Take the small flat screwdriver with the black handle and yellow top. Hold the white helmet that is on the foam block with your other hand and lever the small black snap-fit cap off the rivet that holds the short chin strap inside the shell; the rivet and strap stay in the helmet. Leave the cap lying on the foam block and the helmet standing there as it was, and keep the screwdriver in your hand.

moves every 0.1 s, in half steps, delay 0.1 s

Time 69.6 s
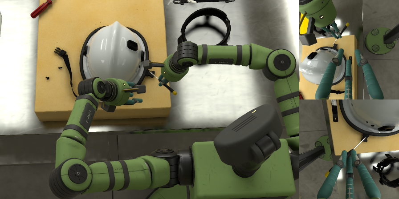C568 R528871419476597505459485590014e610811405 L504850397559576528550494413034e461791314

R517494506490570484500 L520510523468452459500
R517492506490570484500 L520510523466454458500
R517492506492570486500 L520510523466454458500
R517492506493570484500 L520512523465456456500
R518488504497570486500 L521512521463458458500
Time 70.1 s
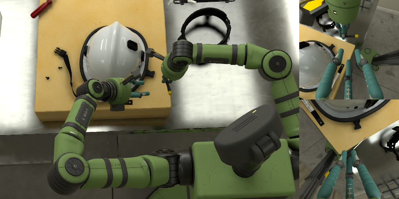C568 R531869420490599507506494600014e605808403 L508852402569564534568459440034e459793317

R517486506501570487500 L521510521462460456500e489514525
R517484506504570487500 L520510523460462455500e489516525
R517484506507570487500 L520510523459464453500
R517482506507570487500 L520510523459466453500
R517482506507570487500 L520510523459468453500
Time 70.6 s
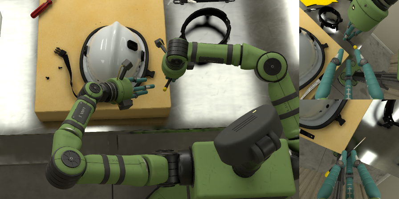C568 R535866421503599510552490585014e600804399 L512854406577551538561425475034e456797323

R517482506507572487500 L518510521456470453500
R516482504507568487500 L518510521458472455500
R514486503507558490500 L516508518463476460500
R511488503506544492500 L513506516473482470500
R507494501503528494500 L508504508484490482500
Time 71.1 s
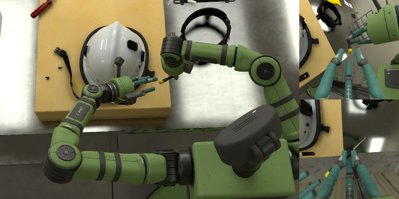C568 R538863422516598510584481552014e595802396 L516856411583537541536407509034e453803327

hold
L501500501497498497500
R500500500 L500500500
hold
hold
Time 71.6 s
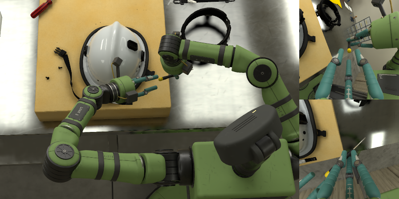C568 R539862422519598509587479544014e594802395 L517856411584534542530406516034e453804327

hold
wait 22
L511504506
L523510511
L538516518
L545518523
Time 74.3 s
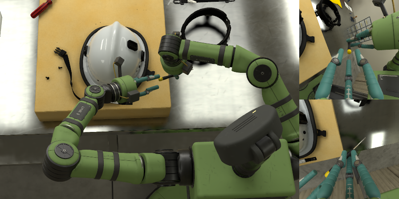C568 R539862422519598509587479544014e594802395 L519858413584534542531406515034e452806329

L548520526
L547518524
L541516521
L534512517
L521508510
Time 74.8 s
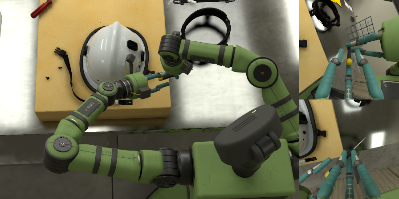C568 R539862422519598509587479544014e594802395 L529861417584534542531406515034e450814337

hold
hold
L500500500500500500466
hold
hold
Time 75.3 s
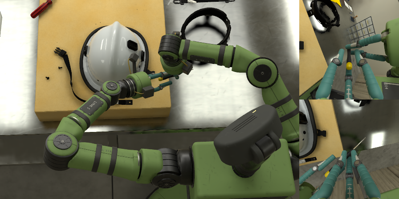C568 R539862422519598509587479544014e594802395 L530862418584534542530406515013e450815338

hold
hold
hold
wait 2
R500500500500500500526
hold
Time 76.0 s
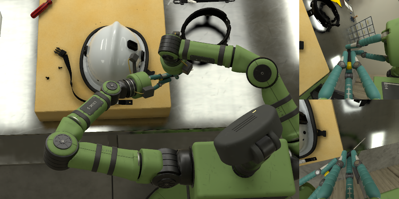C568 R539862422519598509587479544018e594802395 L530862418584534542531406516010e450814338

hold
hold
hold
R499488499
R494472497500498500510
R492460497501492504500 L490496496499498496500
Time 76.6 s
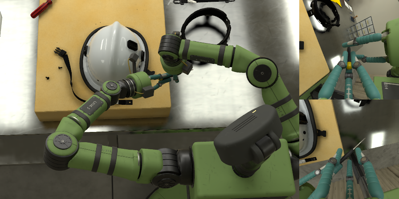C568 R539862422519598509587479544040e594802395 L530862418584534542531406516010e450815338

R487456499501480507500 L477490489497496492500
R486468503503466511500 L459480479493494484500e500486460
R484486507504454516500 L445470470489494477500e503470449
R484504510506446517500 L432464463487492470500e510456451
R484514513506440520500 L427466463486488466500e511456446
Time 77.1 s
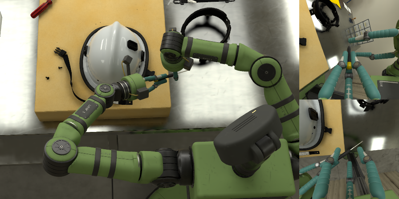C568 R536855423510599514579483560050e598798396 L523858415585529544522405520010e450811330

R483518514507436521500 L427478463485486462500
R483518514506434523500 L435494466483484460500
R483518514507432521500 L442510470482482462500
R483520514508432523500 L448518473482480462500
R483524514513434521500 L451524473482480462500
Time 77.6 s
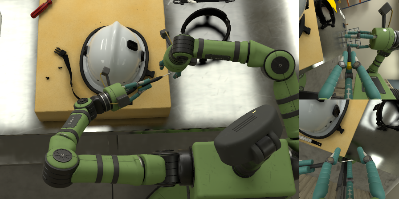C568 R533859425488598518546489588050e609801401 L510856407586511550494406532010e452807323

R483528514520436520500 L451524473482480462500
R483530514524438518500 L452524472482480462500
R483534514528438517500 L452524472479480462500
R484534513530438518500 L452526472480480460500
R484534513531438520500 L451526473480480460500
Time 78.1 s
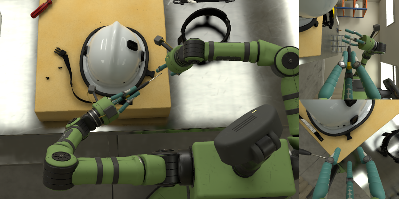C568 R529865428467592522505479598050e618807406 L500861402578497562464416541010e451809322

R484534513531438520500 L451526473483482460500
R484534513532440518500 L452526472485486459500
R484536513534442517500 L452526472486488458500
R484538513540444517500 L452526472487490456500
R484540516544448516500 L452524472489490455500
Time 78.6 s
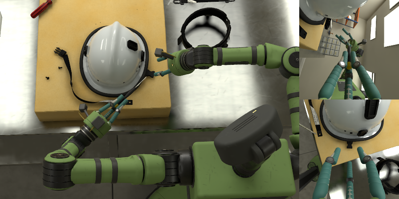C568 R526872431445581523469456584050e626817409 L490866396568483571437436545010e450814323

R484540516548450517500 L452524472489492455500
R484540516549454516500 L452524472490492453500
R484538513551454517500 L449526472490492453500
R486540511551454517500 L449526472492490455500
R484540510551454517500 L452526472490492456500
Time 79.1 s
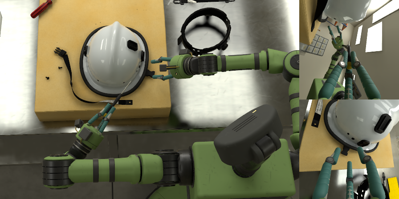C568 R522880434428565526452428550050e631827410 L479871390556469577418463544010e449823325

R487538510547458516500 L456522473490492459500
R489530508538466513500 L465518479492494466500
R493520507527476510500 L475512486496494476500
R497510503514486506500
L494504497
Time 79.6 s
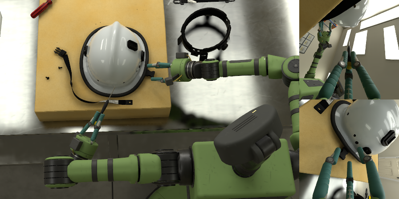C568 R520886436417551522451414515050e632834410 L472875386543461581410487541010e448829326

L499502499499500499500
R500500500
L500500500
R497502500
R484508504
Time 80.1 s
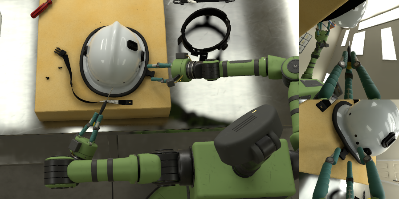C568 R520887436416550521452413513050e632834410 L471875385542461582410488541010e448829326

R469514508
R467518510
R476518507
R484512504
R486506503
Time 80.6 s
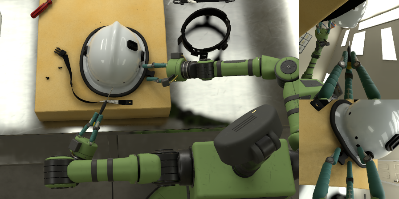C568 R515889437416550521452413513050e626835410 L471875385542461582410488541010e448829326

R482504504
R477502506501500501500
R479496504503498514500
R484486504503500528500
R492476503503500542500
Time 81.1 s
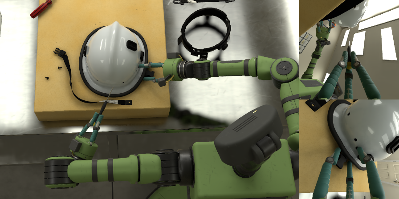C568 R512890438414547521454412512050e625840409 L471875385542461582410488541010e448829326

R497470506503502548500
R500474506499502544500
R500484506490502535500
R497490506484500530500
R497492506482498527500
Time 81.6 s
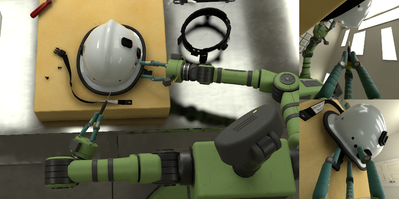C568 R511885439405522522481403514050e630857405 L471875385542461582410488541010e448829326

R492496506483490523500
R489496506487478521500
R484496507496470516500
R484494507506464511500
R484494504516462507500
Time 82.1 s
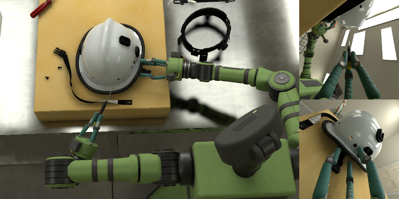C568 R510885440401508509494402521050e622850407 L471875385542461582410488541010e448829326

R486492503525462506500
R490490499533470507500
R494490497538480507500
R497492494540490509500
R500494494540498509500
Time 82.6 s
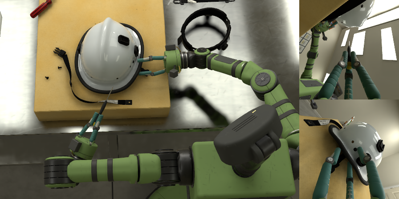C568 R508883440401505488495400500050e610849405 L471875385542461582410488541010e448829326

R496494496530510507500
R493496499520524506500
R490498499510536504500
R490498499506542503500
R490498496506542503500
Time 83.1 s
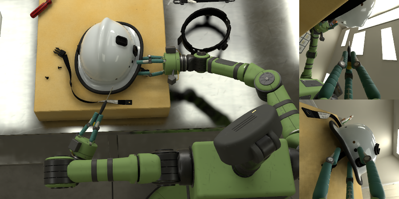C568 R506883440400502501498401484050e618853405 L471875385542461582410488541010e448829326

R492496497506540503474
R496492501507528504500
R501486507506514508500
R503482508497504511500
R501484510489502514500
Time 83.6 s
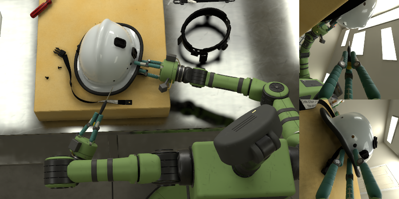C568 R505881440402498522498402481024e623865401 L471875385542461582410488541010e448829326

R501484507479502516500
R501486507476504516500
R499488504480502511500
R500494503490502507500
hold
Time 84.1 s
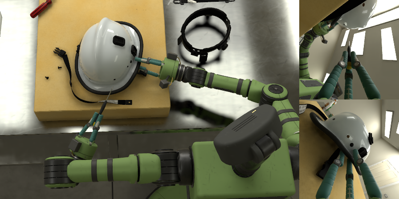C568 R505879441403492524507400494024e622867400 L471875385542461582410488541010e448829326

R500500500499500501476
hold
R500498500500500500500
hold
hold
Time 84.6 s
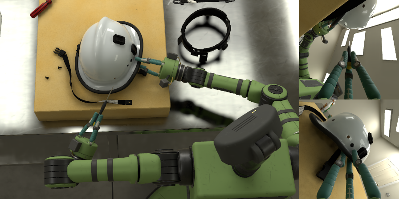C568 R505878442403491524508400494018e622867400 L471875385542461582410488541010e448829326

hold
hold
R503490500496500504500
R503480500490500507500
R506464500483500517500
R507450499479500524500
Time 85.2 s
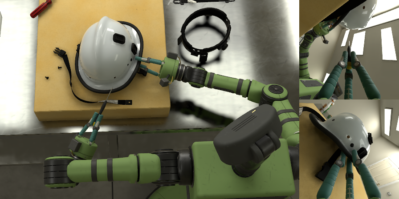C568 R505877442404491525509400499018e623867400 L471875386542461582410488541010e448829326

R508440494479500532500
R507436493480502537500
R506438492482504541500
R504440493482504541500
R504446493483504540500
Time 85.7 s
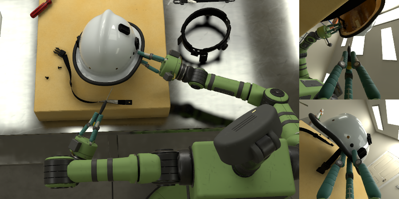C568 R506865441408474530531406514018e623872397 L471875386542461582410488541010e448829326

R503450492484502535500 L501498501
R501458493484502533500 L507494510
R501464493487500530500 L517486523
R500470494490500524500 L531476545
R500478494493500518500 L541468564
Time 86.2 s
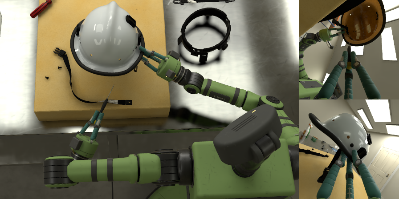C568 R507858440415460535549416524018e619876393 L473874389542461582410488541010e448828326

R500484497496500513500 L547462575
R500490497500500511500 L548460576
L544464567
L535470558
L530474550
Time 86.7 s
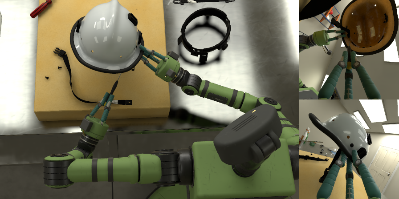C568 R506856440417457536553419526018e618877392 L482867403542461582410488541010e448826326

L525478542
R503496497 L521482535
L517486525
R501496499503500506500 L511490517
hold
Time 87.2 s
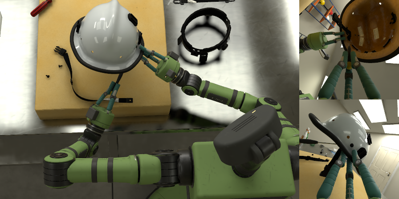C568 R507856440417457536553419526018e618877392 L486863410542462582410489541010e448827327

hold
R501496499
hold
hold
hold
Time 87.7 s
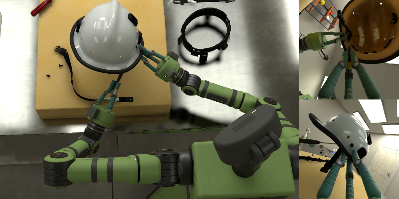C568 R506856440417456536554420526018e618877392 L486863411542461582410489541010e448827327

hold
R503494497
hold
hold
R501494496
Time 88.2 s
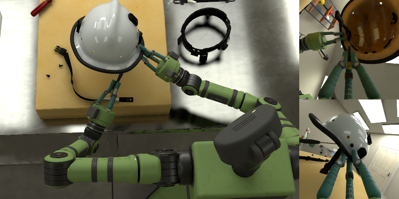C568 R507856440417456536554420526018e618877392 L486863411542461582410488541010e448827327

hold
hold
hold
hold
hold
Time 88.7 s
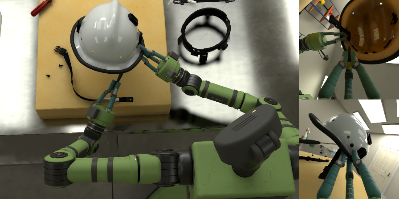C568 R507856440417456536554420526018e618877392 L486863411542461582410488541010e448827327

hold
hold
hold
hold
hold
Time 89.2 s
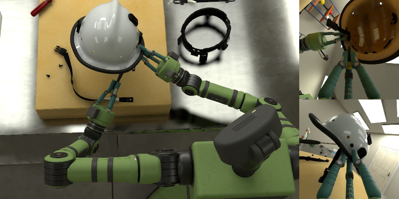C568 R507856440417456536554420526018e618877392 L486863411542461582410488541010e448827327

hold
hold
hold
hold
hold
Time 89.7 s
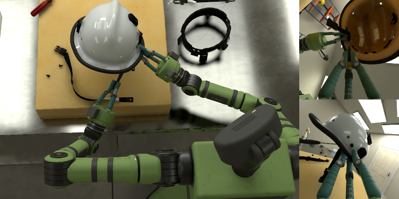C568 R507856440417456536554420526018e618877392 L486863411542461582410488541010e448827327

hold
hold
hold
hold
hold
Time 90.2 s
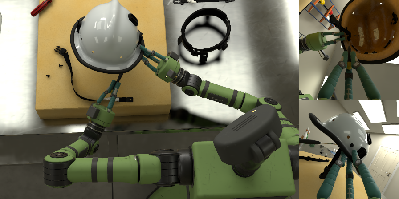C568 R507856440417456536554420526018e618877392 L486863411542461582410488541010e448827327

hold
hold
hold
hold
hold
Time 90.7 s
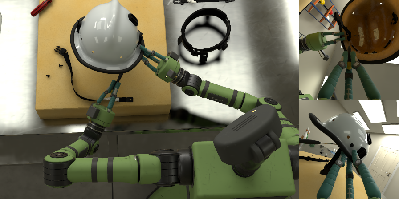C568 R507856440417456536554420526018e618877392 L486863411542461582410488541010e448827327

hold
hold
hold
hold
hold
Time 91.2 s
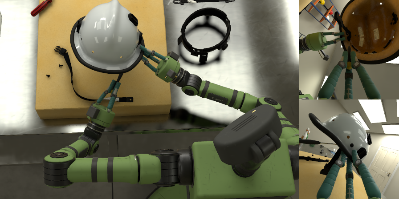C568 R507856440417456536554420526018e618877392 L486863411542461582410488541010e448827327

hold
hold
hold
hold
hold
